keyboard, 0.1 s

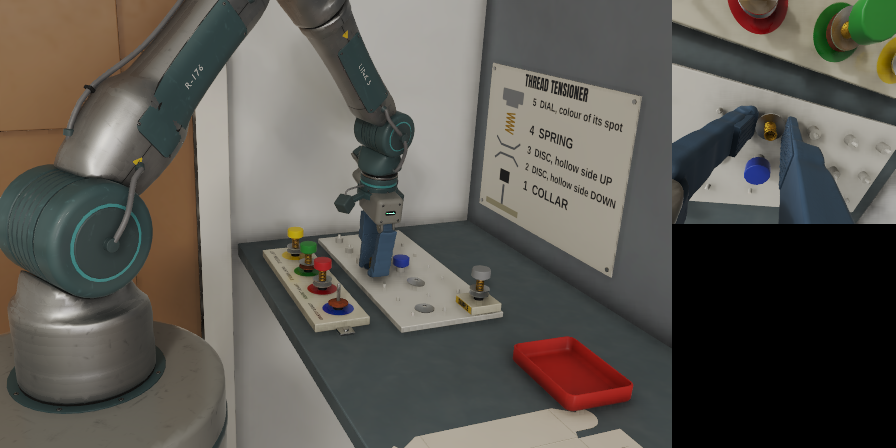R 73 488 1184, -5 99 12, -34 -13 93, 31. Base. Camera 517, 1 33 94, 100 -2 0

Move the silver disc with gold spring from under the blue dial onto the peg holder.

> f1 z15
